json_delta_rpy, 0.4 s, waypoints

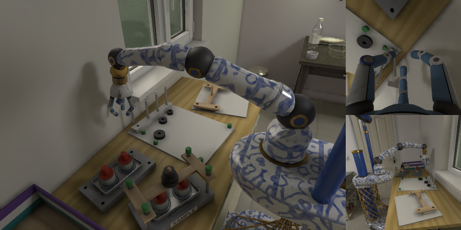R 715 81 192, 14 1 -99, 99 8 14, 38, tips 0 -27 147, 24 13 147, -23 14 147. Base. Camera 103 690 744, 41 -71 -58, -88 -47 -5

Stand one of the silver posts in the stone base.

{"arm": {"position": {"x": 38.3, "y": -101.1, "z": -5.5}, "rotation": {"roll": 0.4, "pitch": -3.4, "yaw": -2.0}, "grip": 0.26, "index": {"index_x": 0.1, "index_y": 0.0, "index_z": 0.0}, "middle": {"middle_x": 0.5, "middle_y": 0.0, "middle_z": -0.1}}, "base": {"forward": 0.0, "left": -0.1, "turn_left": 0.0}}
